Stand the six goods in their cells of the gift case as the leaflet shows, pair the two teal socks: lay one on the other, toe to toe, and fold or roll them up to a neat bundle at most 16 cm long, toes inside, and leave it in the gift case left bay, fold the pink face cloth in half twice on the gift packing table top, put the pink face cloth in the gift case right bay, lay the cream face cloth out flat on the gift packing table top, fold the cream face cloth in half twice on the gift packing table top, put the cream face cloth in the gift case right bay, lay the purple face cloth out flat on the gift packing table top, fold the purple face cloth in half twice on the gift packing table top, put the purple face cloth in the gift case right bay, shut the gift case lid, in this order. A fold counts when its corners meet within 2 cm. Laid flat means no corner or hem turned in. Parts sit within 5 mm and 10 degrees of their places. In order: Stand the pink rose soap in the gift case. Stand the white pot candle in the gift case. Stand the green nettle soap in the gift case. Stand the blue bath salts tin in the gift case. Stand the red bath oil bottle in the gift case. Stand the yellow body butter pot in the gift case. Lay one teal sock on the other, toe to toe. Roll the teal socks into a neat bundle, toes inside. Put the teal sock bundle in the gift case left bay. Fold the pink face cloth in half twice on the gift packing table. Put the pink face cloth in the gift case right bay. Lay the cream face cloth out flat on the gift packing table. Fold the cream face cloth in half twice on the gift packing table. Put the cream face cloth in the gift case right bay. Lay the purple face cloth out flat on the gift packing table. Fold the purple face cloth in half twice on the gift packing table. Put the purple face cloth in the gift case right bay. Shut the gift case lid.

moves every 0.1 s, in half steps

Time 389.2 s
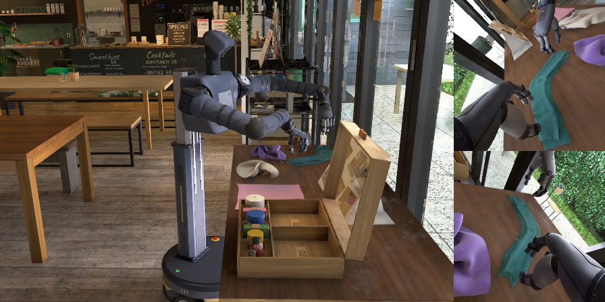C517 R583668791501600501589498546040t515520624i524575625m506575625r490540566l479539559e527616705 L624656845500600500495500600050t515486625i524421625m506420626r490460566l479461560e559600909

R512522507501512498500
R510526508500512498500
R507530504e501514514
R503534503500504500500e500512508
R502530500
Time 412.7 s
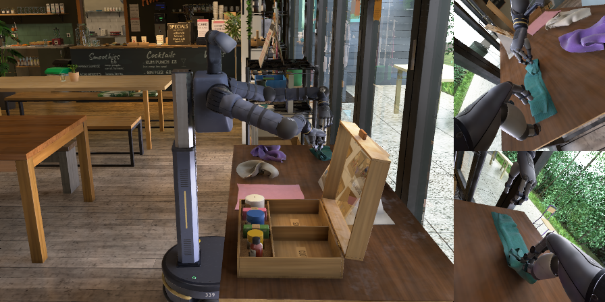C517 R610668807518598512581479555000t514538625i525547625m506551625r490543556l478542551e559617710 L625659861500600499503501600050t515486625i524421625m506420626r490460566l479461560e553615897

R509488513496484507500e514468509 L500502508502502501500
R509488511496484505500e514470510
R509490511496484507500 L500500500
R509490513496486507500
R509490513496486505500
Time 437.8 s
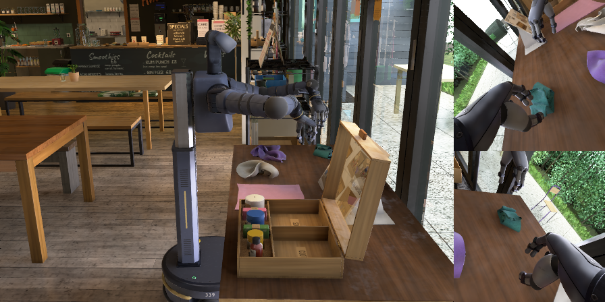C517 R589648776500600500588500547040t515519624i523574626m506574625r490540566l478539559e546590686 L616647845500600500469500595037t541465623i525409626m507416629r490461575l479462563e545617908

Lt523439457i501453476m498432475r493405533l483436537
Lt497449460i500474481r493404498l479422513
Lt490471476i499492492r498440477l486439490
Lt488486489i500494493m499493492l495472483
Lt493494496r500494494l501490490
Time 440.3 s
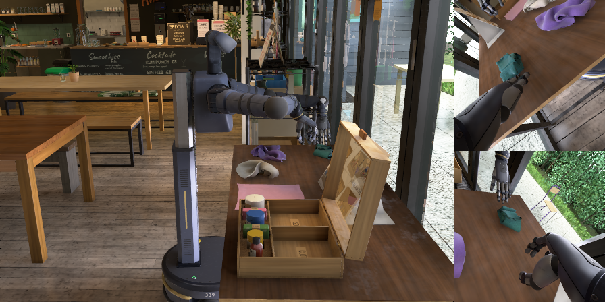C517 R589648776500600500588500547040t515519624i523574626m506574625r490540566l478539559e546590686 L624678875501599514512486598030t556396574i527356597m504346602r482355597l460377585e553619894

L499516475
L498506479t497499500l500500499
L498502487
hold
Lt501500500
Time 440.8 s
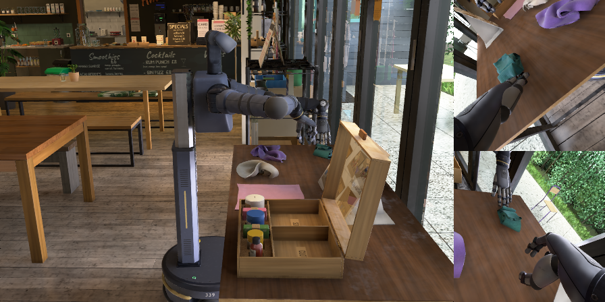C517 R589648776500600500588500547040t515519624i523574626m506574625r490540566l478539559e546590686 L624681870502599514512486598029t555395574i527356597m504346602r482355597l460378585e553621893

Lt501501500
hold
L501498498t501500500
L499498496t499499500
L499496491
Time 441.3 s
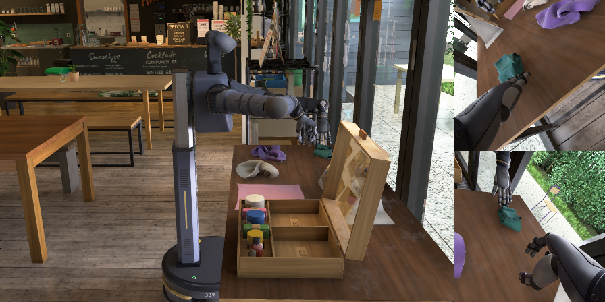C517 R589648776500600500588500547040t515519624i523574626m506574625r490540566l478539559e546590686 L624681870502599514512486598030t557396574i527356597m504346602r482355597l460378585e553621893

L497494489t501500500
L498490485t501500500
L499486483497502501500t501501500e504490499
L501484484496502501500
L500482485494502500500t499500501
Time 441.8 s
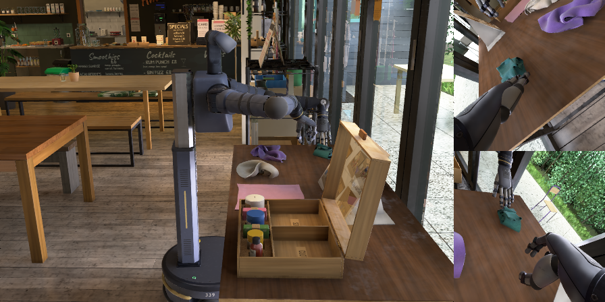C517 R589648776500600500588500547040t515519624i523574626m506574625r490540566l478539559e546590686 L624678866502599512513487598030t557397574i527356597m504347602r482355597l460378585e553619893

L500482485493502502500
L500482485496504501500
L500484481496504501500
L500486481496502501500
L500488481
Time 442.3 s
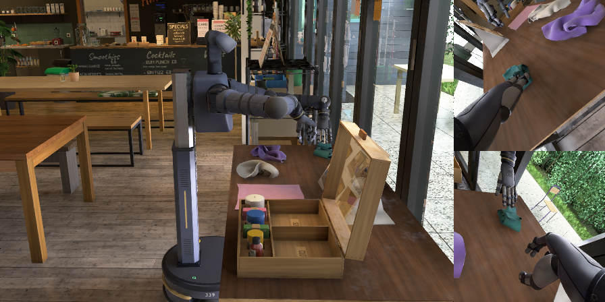C517 R589648776500600500588500547040t515519624i523574626m506574625r490540566l478539559e546590686 L624674861501600507516492598030t556396575i527356597m504347602r482355597l460378585e554619892

L500490479498502499500
L500490481
L499492483500502500500
L498494487
L499496491
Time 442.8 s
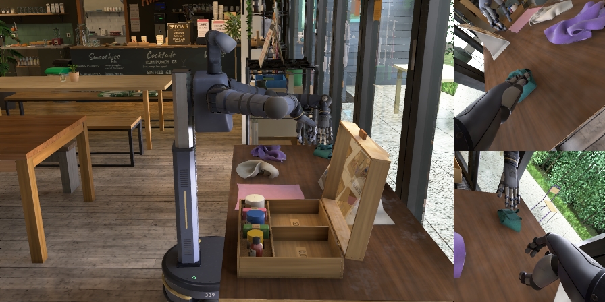C517 R589648776500600500588500547040t515519624i523574626m506574625r490540566l478539559e546590686 L624671856501600507517493598030t556396575i527356597m504347602r482355597l460378585e555618891

L499498496
L501500498
hold
hold
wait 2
L499504497
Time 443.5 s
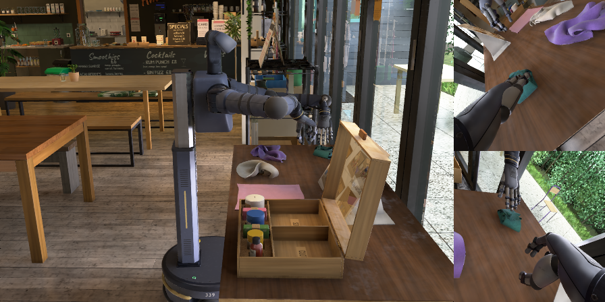C517 R589648776500600500588500547040t515519624i523574626m506574625r490540566l478539559e546590686 L624671856502600507517493598030t556396575i527356597m504347602r482355597l460378585e555618891

L498510493497500501500
L498516487495500503500
L497516482496500501500
L494508473496500499500
L494496467498500499500
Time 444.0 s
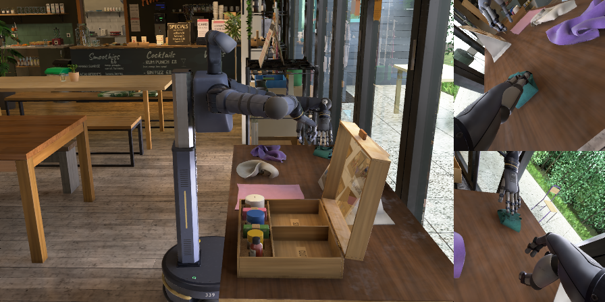C517 R589648776500600500588500547040t515519624i523574626m506574625r490540566l478539559e546590686 L623674850501600503517496598030t556396575i527356597m504347602r482355597l460378585e554621889

L495478475
L496466486
L495460494
L495460496500498500500
L489464503500492500500
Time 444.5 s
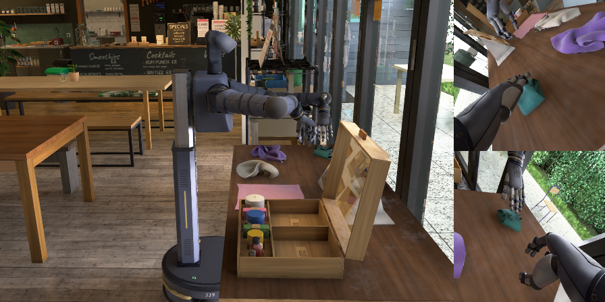C517 R589648776500600500588500547040t515519624i523574626m506574625r490540566l478539559e546590686 L621665847501600504516496599030t556396575i527356597m504347602r482355597l460378585e554619891

L483472507497488501500e482494538
L479478512497486501500
L481478513498484499500
L479478512498484499500
L480478511497486501500
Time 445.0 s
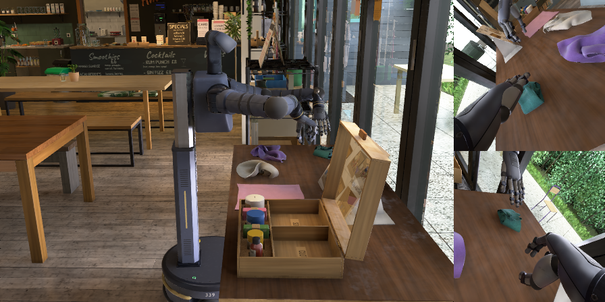C517 R589648776500600500588500547040t515519624i523574626m506574625r490540566l478539559e546590686 L616659850501600502502498600030t556396575i527356597m504347602r482355597l460378585e549619902

L480478511497486501500
L482478511500484500500
L481478513500484500500
L479478512497486501500
L480478511497486501500
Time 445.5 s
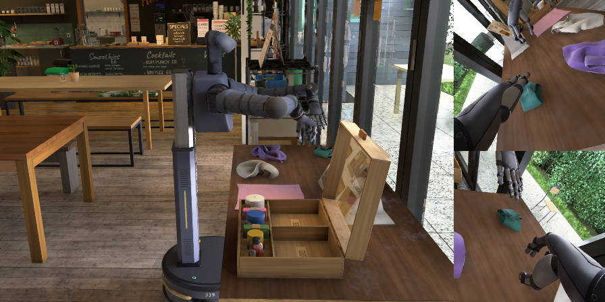C517 R589648776500600500588500547040t515519624i523574626m506574625r490540566l478539559e546590686 L611653853500600501488499599030t556396575i527356597m504347602r482355597l460378585e542618910

L482478511498486499500
L484482510498488499500
L487486509500490500500
L490490505499492502500
L495492503
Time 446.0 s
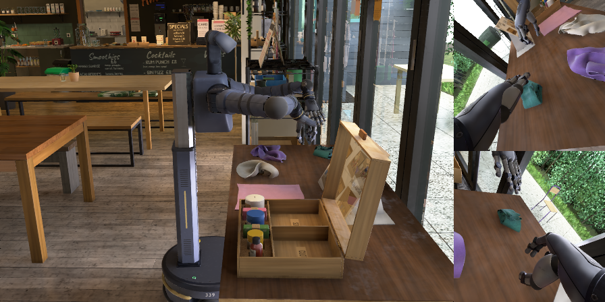C517 R589648776500600500588500547040t515519624i523574626m506574625r490540566l478539559e546590686 L607649855500600500479500598030t556396575i527356597m504347602r482355597l460378585e538617915

L497496501500498500500
hold
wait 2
Rt500498500i500503500m500501500
Rt500486501i500518498m500510500r500500506l501500502
Rt500466496i499532494m500527497r498510529l501500517
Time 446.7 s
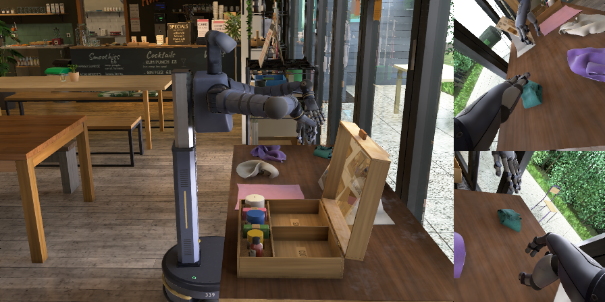C517 R589648776500600500588500547042t515518624i523576626m506575625r490540566l478539559e546590686 L607648855500600500478500597030t556396575i527356597m504347602r482355597l460378585e537617916

Rt500453487i498547485m499544490r495545548l497519540
Rt498461484i497535486m498541486r496578536l492561539
Rt499475485i498523488r498575514l489581512
Rt501489491i499510493m499514492r502546494l493568486
Rt502495495m499508495r502520493l498533479
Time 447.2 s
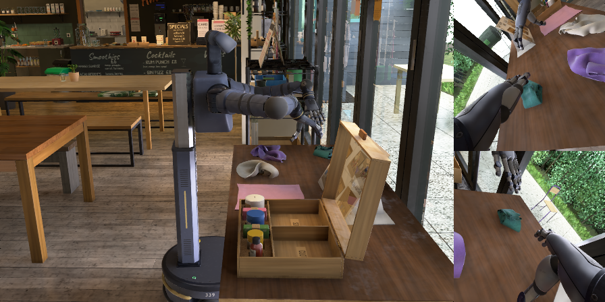C517 R589648776500600500588500547096t514467610i521626610m504624612r486616612l470605600e546590686 L607648855500600500478500597030t556396575i527356597m504347602r482355597l460378585e537617916

Rr501511494
Rt500504504i500494505m500495504r500500502l503497503 L497498501500498500500
Ri500494505m500495505r500496504l501498503 L494498505500494500500
R503500505500498500500i500494505m500495504r500495504 L491496510500490500500
R507500513500494500500t500505503i500496503m500496503r500497503l501497503 L487492515500486500500
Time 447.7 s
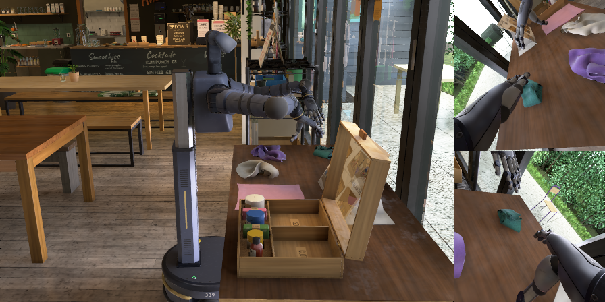C517 R590648776500600500588500547096t515468611i521624612m504625613r487624611l470621588e546590687 L606648856500600500474500597030t556396575i527356597m504347602r482355597l460378585e536617917

R513502525500490500500 L484490518500480500500
R522506536500486500500t500503502 L479490521500476500500
R529508549500480500500t500500501 L478490525500474500500
R535508557500476500500t500503502i500496502m500498501 L478488525500474500500
R535508561500474500500t500501500i500499500m500499500e540496554 L478488525498474499500
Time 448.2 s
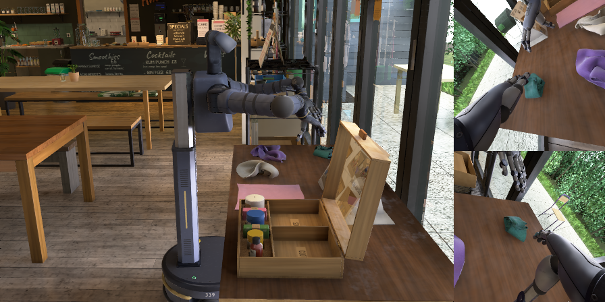C517 R596650787499600500580500561096t515472614i521621615m504622616r487622612l471618591e554590695 L601645862500600500453500588030t556396575i527356597m504347602r482355597l460378585e527615925

R537508564501474498500t500504502i500497502m500498501 L478488525500474500500
R537508562501474498500t500499500i500502499m500501500 L476488524500474500500e463480526
R537510562500474500500 L478488523500474500500
R537510562500474500500 L478488525499476502500
R487496481500510500500 L500502500500500500500
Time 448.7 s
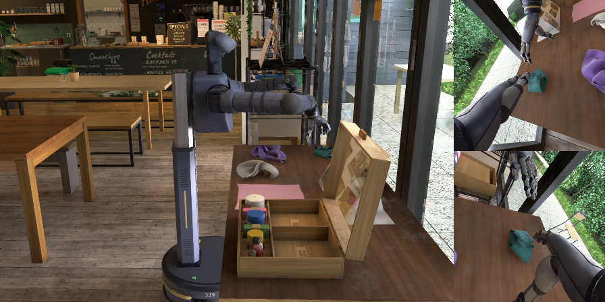C517 R606653804499600499562501578096t515473615i521621614m504621616r487622612l471618591e564591711 L597643866500600500440500580030t556396575i527356597m504347602r482355597l460378585e520613929

Rt500500499
hold
R501500504500500500500
hold
hold
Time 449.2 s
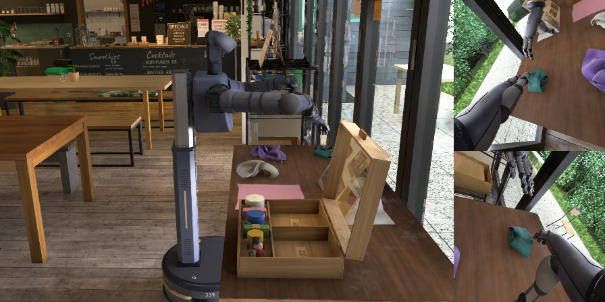C517 R603652798499600500569501573096t514473614i521621614m504622616r487622612l472618591e560590705 L597643866500600500440500580030t556396575i527356597m504347602r482355597l460378585e520613929

R500500500
hold
hold
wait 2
Lt502501500i500501501
Lt514511506i499508508m500505505r501505505l500500501
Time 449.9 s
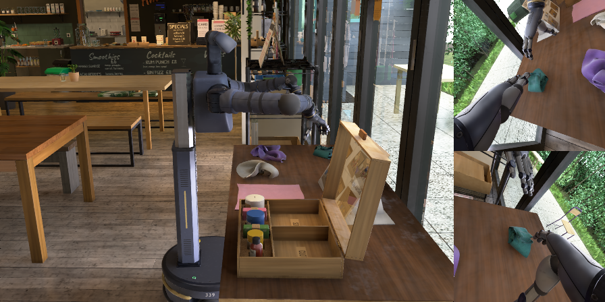C517 R603652798499600500569501573096t514473614i521621614m504622616r487622612l472618591e560590705 L597643866500600500440500580030t556396575i527356597m504347602r482355597l460378585e520613929

Lt522537523i498519518m501518515r502536522l501514512
Lt510567540i498528522m502530520r505584512l509555518
Lt473588545i498528519m502539518r507597471l517580492
Lt441583529i499521511m501528510r506568450l516567464
Lt450554511i499511505m500518503r503524458l514531458
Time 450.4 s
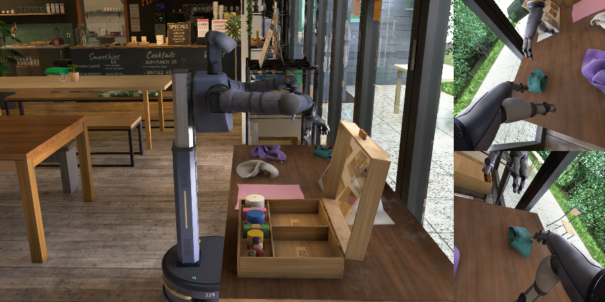C517 R603652798499600500569501572096t514473614i521621614m504622616r487622612l472618591e560590705 L597643866500600500440500580081t549484625i524390622m506387625r489458585l473457584e520613929

Lt468528499m500507501
Lt488511497m500503500r500500494l501501494
Lt493504498l501500498
R499498497 Ll501499499
R495496488500504500500 L503500497500502500500
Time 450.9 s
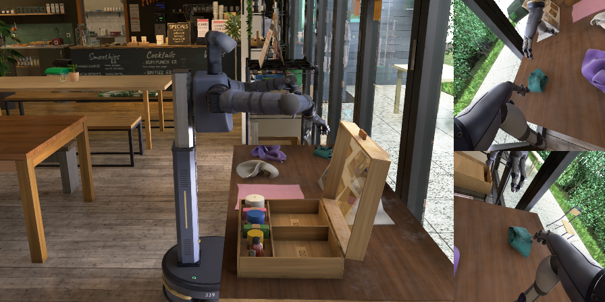C517 R603652798499600500569501572096t514473614i521621614m504622616r487622612l472618591e560590705 L597643866500600500440500580096t515511623i524394624m506394625r490460567l479461560e520613929

R493492477500508500500 L506502494500506500500t500501500
R490488464500512500500 L507504490500510500500
R488486450500516500500 L510504488500512500500
R485482441500520500500 L510504486500516500500
R483480434500522500500 L513504485500516500500
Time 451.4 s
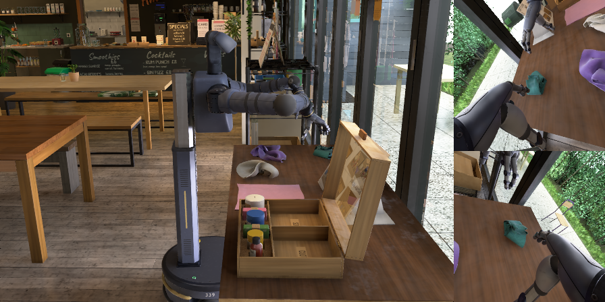C517 R600648787500600500578500563096t514473614i521621614m504622616r487622612l472618591e554589696 L599644864500600500449500586096t515513623i524394624m506394625r490460567l479461560e524614927

R483480432500522500500e457486449 L515504484500516500500
R483480434500522500500 L515506484500518500500
R483480434499522502500 L513506485500518500500
R483480434497522501500 L513506485500516500500
R481480433498522499500 L515504486500516500500
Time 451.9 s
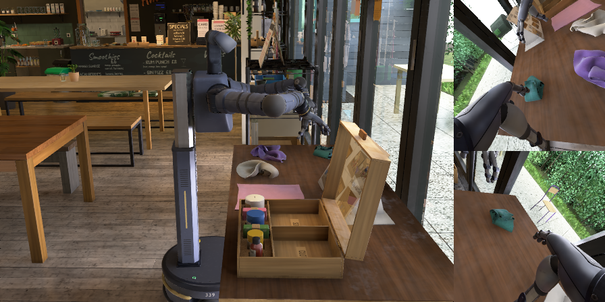C517 R595643769500600500589500545096t514473614i521621614m504622616r487622612l472618591e542587683 L603645859500600500463500593096t515512623i524394624m506394625r490460567l479461560e531616922

R482480436500520500500 L515506484500518500500
R486482445500516500500 L514506483500518500500
R490488459499514502500 L514506481500516500500
R494492473499510502500 L515506479500516500500
R497494484 L516506476500518500500
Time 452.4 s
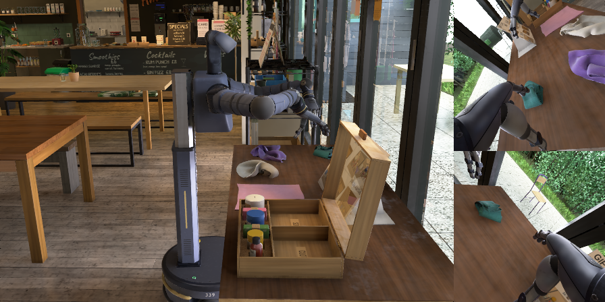C517 R591639756500600500595500531096t514473614i521621614m504622616r487622612l472618591e532587676 L607647854500600500478500598096t515512623i524394624m506394625r490460567l479461560e538617915

R498498493498502499500 L518506470500518500500
L516508467500516500500
L516508467501516498500
L516508467501516498500
L514506467500518500500
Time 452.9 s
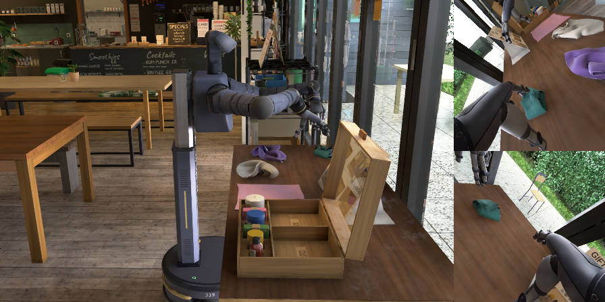C517 R591638755500600499595500530096t514473614i521621614m504622616r487622612l472618591e531587675 L612649846500600500494500600096t515512623i524394624m506394625r490460567l479461560e546617906

L514506467500516500500
L513506473500514500500
L510504480500510500500
L506502487500506500500
L504502493500504500500
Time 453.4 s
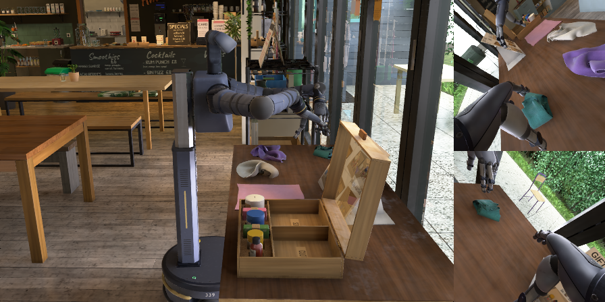C517 R591638755500600499595500530096t514473614i521621614m504622616r487622612l472618591e531587675 L615650840500600500506500600096t515512623i524394624m506394625r490460567l479461560e552617898

hold
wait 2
Li500499500
Lt500505498i500494497m500497498r500500503
Lt498513494i499484491m499489494r499494523l501502509
Lt499519488i498479486m499481488r497464546l497488535
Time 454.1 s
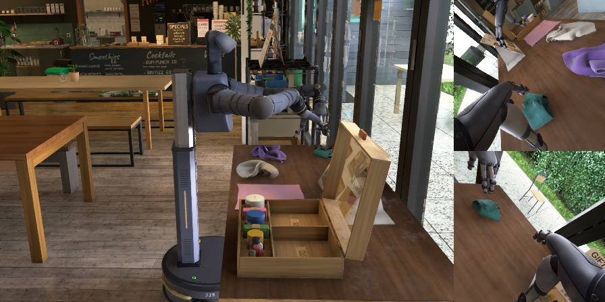C517 R591638755500600499595500531096t514473614i521621614m504622616r487622612l472618591e531587675 L615651839500600500507500600096t515517621i523391623m506390623r490460572l479461562e552617897

Lt499518487i498479484m498480486r494425540l493449543
Lt501513489r497420517l487417518
Lm499493494r501445496l490429494
Lt500503497m500497497l497460478
Lt497500499r502489494l502488488
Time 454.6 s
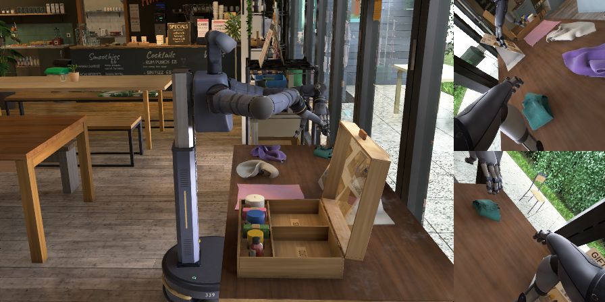C517 R591638755500600499595500531096t514473614i521621614m504622616r487622612l472618591e531587675 L615651839500600500507500600096t515537607i521370607m504370608r487375608l468381590e552617897

Rt501500500i501500501
Rt501502502i501497503m500498501r500494502l500500501 Lt499500500
Rt501507505i502493505m501494504r500469505l500488508 Lt502501499l500497497
Rt498512507i502488508m502489507r501429486l505448513
Rt498513507i502490506m502487508r502428462l507424489
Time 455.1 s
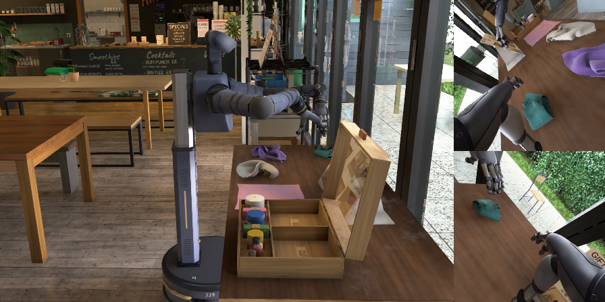C517 R591638755500600499595500531096t514481620i523613621m505614621r487570612l474587605e531587675 L615651839500600500507500600096t514537606i521370607m504369608r488369604l469375584e552617897

Rt500509505i501495504r502452454l506436462
Rt503504502i501494502l503469459
Rt502501501r501497488l501495475
Rt501500500i500497501
Rr501500498l500500496 L499500497500502500500t501495505i500506505m500505505r500505505l501504505
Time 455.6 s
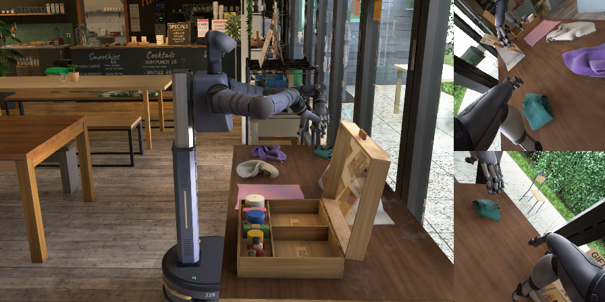C517 R591638755500600499595500531096t515487623i524602625m506607625r490540571l478539562e531587675 L615651839500600500507500600096t515537606i521370607m504369608r488369604l469375583e552617897

Rr500500498l501500498 L499504496500504500500
Rr500500498 L500510492500506500500i500506505m500505504r500506505l501503504
Rr500500498 L502516486500510500500t500497503i500505504m500505504r500505504l501503504
Rr500500498 L504522480500514500500t500497502m500504503l501503503
Rr500500498 L503526476500518500500t500497502
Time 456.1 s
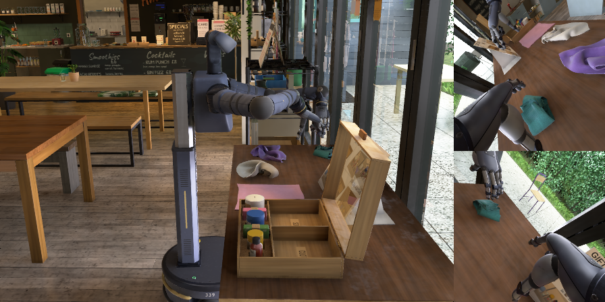C517 R591638755500600499595500531096t515488623i523603625m506607625r490540567l479539560e531587675 L616655835500600500516500599096t515530612i521379614m504377615r488377612l471381590e554618893

L504528474501520498500t500499500m500501500
L504530474501520498500t500496502i500503502m500502501
L504530474500520500500t500499501i499500500m500501500
L504530474500520500500t500498502i500502501m500502501
L503532476500518500500t500495503i500503501m500502501
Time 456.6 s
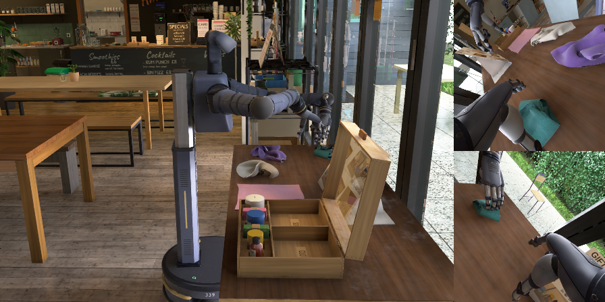C517 R591638755500600499595500531096t515488623i523603625m506607625r490540567l479539560e531587675 L617663828500600500535500594096t515527615i521380615m504379616r488377612l471382591e558619883

L502538480500514500500t500501499i500499499m500499500
L502546486500510500500
L500552494
L498550499
L500542500
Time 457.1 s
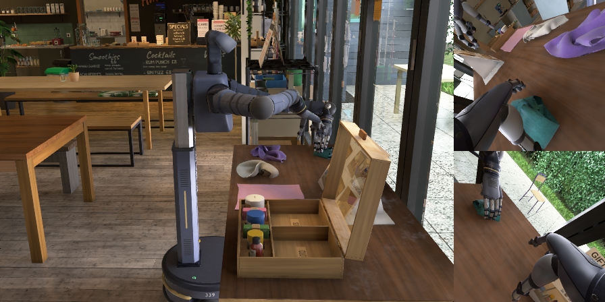C517 R591638755500600499595500531096t515488623i523603625m506607625r490540567l479539560e531587675 L617676826500600500540500591096t515528614i521379614m504378616r488377612l471382591e558622875

L500532500
L500524500
L500514500
hold
hold
hold
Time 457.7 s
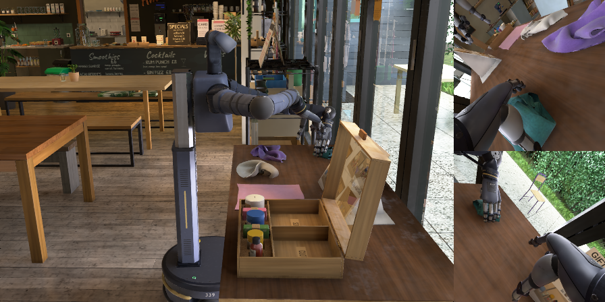C517 R591638755500600499595500531096t515488623i524604625m506607625r490540567l479539560e531587675 L617680826500600500540500591096t515528614i521379614m504378616r488377612l471382591e558624873

Lt500495503i500506504m500507505r500508505l501505504
Lt500488508i500511508m500512508r500513508l501509508
Lm500513508r500513508l500509508
Lt500492504i500512507m500513505r500512506l500510508
Lt500494503i500514505m500513503r500512503l500509506
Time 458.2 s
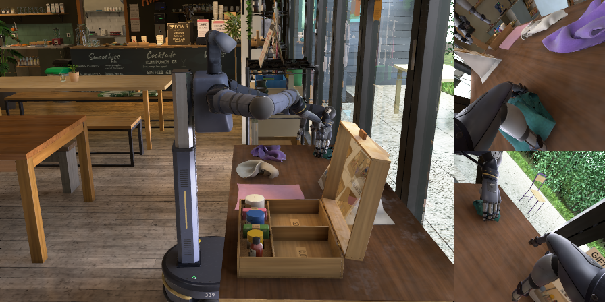C517 R591638755500600499595500531096t515488623i524604625m506607625r490540567l479539560e531587675 L617680826500600500540500592096t515516621i521392623m504394625r488393621l472393601e558624873

Lt500488503i500513503m500511501r500512501l501512507
Lt500487503i500510501m500512500r500512500
Li500511500m500512500r500511500
Li500505500m500505500r500505500l500509504
Lt500492500i500505500m500505500r500505500l500504502
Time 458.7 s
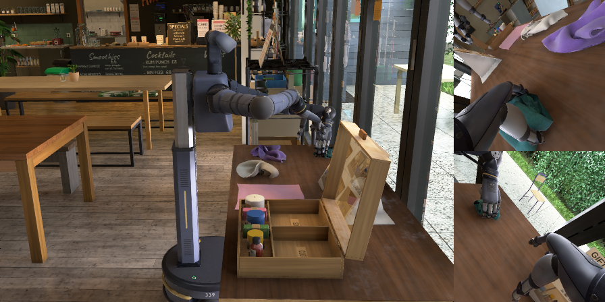C517 R591638755500600499595500531096t515488623i524604625m506607625r490540567l479539560e531587675 L617680826500600500540500592079t515503624i521409625m504409625r488408622l472406608e558624873

Lt500495500i500504500m500503500r500504500l500504502
Lt500495500l500503501
Lt500495500
Lr500505500l500506501
Lt500490500i500504500m500503500r499506500l500506500
Lt500485500i500508500m500505500l500505500
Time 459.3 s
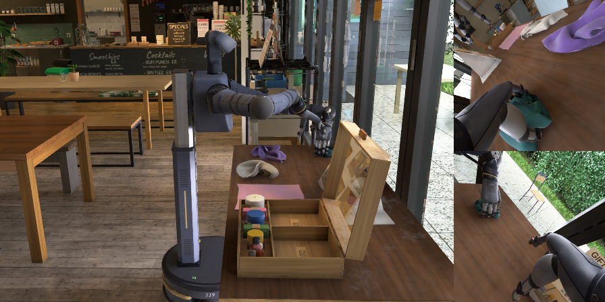C517 R591638755500600499595500531096t515488623i524604625m506607625r490540567l479539560e531587675 L617680826500600500540500592066t515494624i520413625m504413625r488415622l472414609e558624873

Lt500489500m500505500r500504500l500503500
Li500505500m500505500r500506500l500505500
Li500504500m500506500r500508500l500507500
Lr500508500l500507500
Lm500504500r500506500l500505500
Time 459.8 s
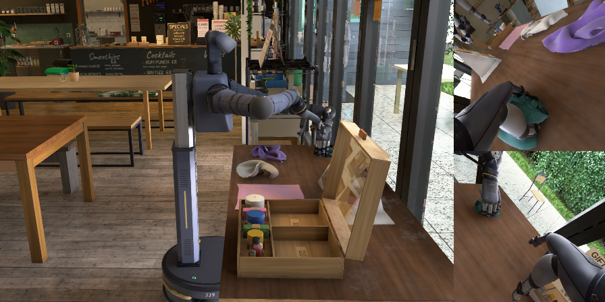C517 R591638755500600499595500531096t515488623i524604625m506607625r490540567l479539560e531587675 L617680826500600500540500592048t515484624i520422625m504420625r487423622l472421609e558624873

Li501502500m500503500r500505500l500504500
Lm500503500l500504500
Li500502500r500503500
Li500502500m500502500l500503500
Lr500502500
Lm500502500r500502500
Li500501500r500502500l501502500
L500498500t500499500r500502500
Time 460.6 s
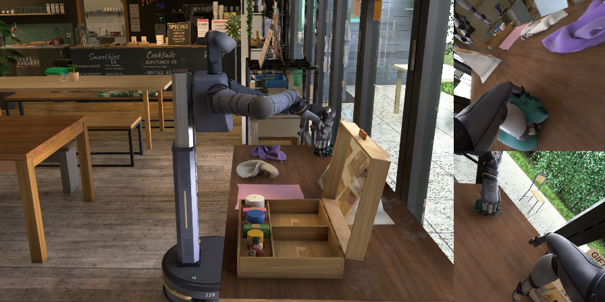C517 R591638755500600499595500531096t515488623i524604625m506607625r490540567l479539560e531587675 L617680826500600500540500592043t515483625i521426626m504426625r487430622l472428609e558624873

L500496500i500501500e503492505
L500490500t500498500i500501500r500502500
L499484502m500501500l500501500
L499480502500502500500
L500476500i500501500l500501500
